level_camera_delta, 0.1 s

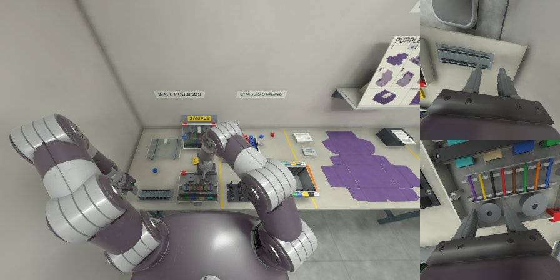R -19 811 372, 0 100 -1, -100 0 0, 57. L -381 727 258, 1 100 0, -100 1 0, 37. Base. Head 0 52. Camera 846, 0 78 62, 100 0 0

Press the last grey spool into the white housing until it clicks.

R501500499500500500500 L500500500 B500500500
